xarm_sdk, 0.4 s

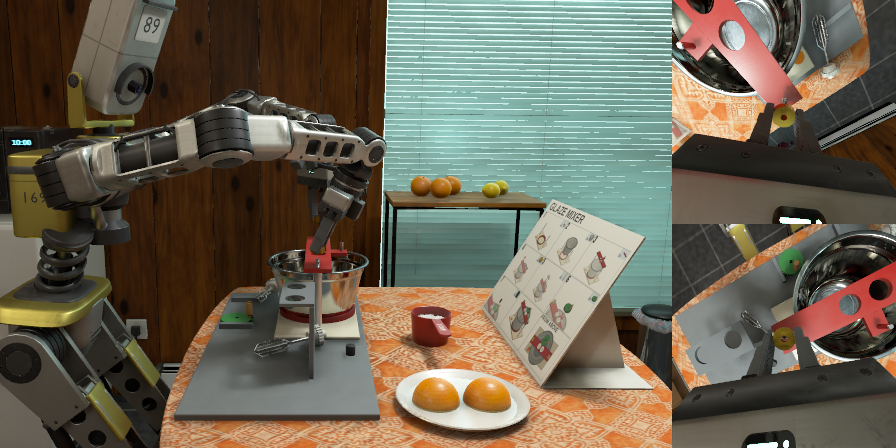R 478 -110 964, -41 11 -91, 26 97 0, 28. L 479 162 970, 0 0 -100, -64 77 0, 28. Base. Camera 473 -1291 1227, 3 98 -19, 100 -3 1
right.set_servo_cartesian([478.2, -110.0, 964.3, 179.9, -24.9, 164.9])
right.set_gripper_position(218)
left.set_servo_cartesian([478.7, 162.5, 970.2, -180.0, -0.3, -140.6])
left.set_gripper_position(219)
base.move(0.0, 0.0, 0.0)

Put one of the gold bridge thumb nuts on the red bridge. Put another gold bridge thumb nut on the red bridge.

right.set_servo_cartesian([478.5, -110.5, 964.5, 179.9, -24.9, 164.9])
right.set_gripper_position(142)
left.set_servo_cartesian([478.7, 162.5, 961.2, -179.9, -0.1, -140.6])
left.set_gripper_position(10)
base.move(-0.1, 0.0, 0.0)
